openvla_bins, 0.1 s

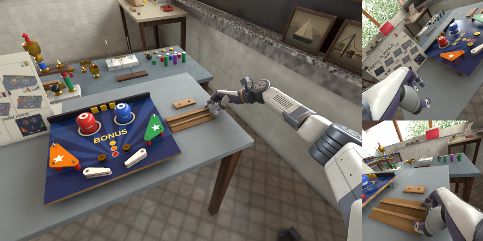R 124 -47 783, -69 69 23, -42 -63 65, 25, tips 16 16 124, 15 69 126, 6 45 63, -10 42 56, -22 41 51. L -505 133 326, 0 72 70, 12 69 -71, 18, tips 15 -24 124, 15 -70 125, 6 -44 74, -10 -40 66, -21 -39 59. Base. Head -13 44. Camera 1329, 0 -72 -70

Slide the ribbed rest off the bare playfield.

128 128 128 128 128 128 96 128 123 128 128 136 128 128 127 130 128 127 130 128 127 130 128 128 128 128 128 128 48 128 128 128 128 128 128 128 128 128 128 128 128 128 128 128 128 128 128 128 128
